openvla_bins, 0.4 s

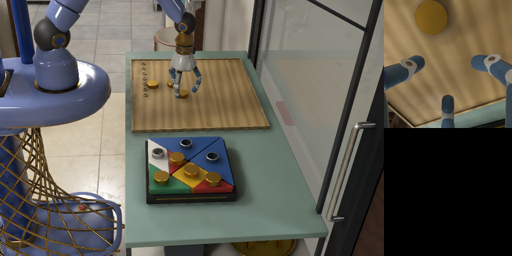R -34 -140 1716, -5 82 57, 64 46 -61, 66, tips 0 -41 147, 36 20 147, -36 20 146. Base. Camera 1796, 5 -82 -58

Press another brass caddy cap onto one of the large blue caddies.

128 119 181 128 128 128 119 128 128 128 128 128 128 128 128 128 128 128 128
